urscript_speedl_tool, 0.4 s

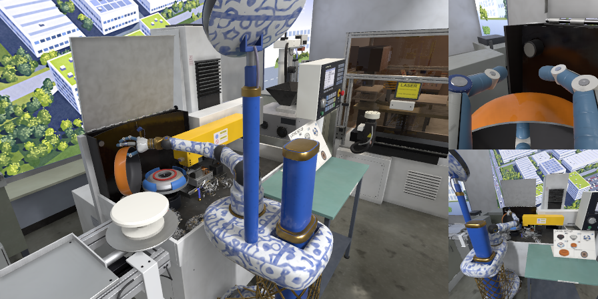R -585 524 1383, -100 1 -9, -8 50 86, 48, tips 0 -32 146, 28 16 146, -28 16 146. Base. Camera 947, -1 38 93, 100 4 0

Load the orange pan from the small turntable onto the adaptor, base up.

speedl(in_tool([-0.030, 0.082, -0.076, 0.00, 0.00, 0.00]), a=5)
rq_move(195)
set_thumb([0.000, 0.000, 0.000])
set_index([0.000, 0.000, 0.000])
set_middle([0.003, 0.002, 0.000])
set_base([0.000, 0.000, 0.000])
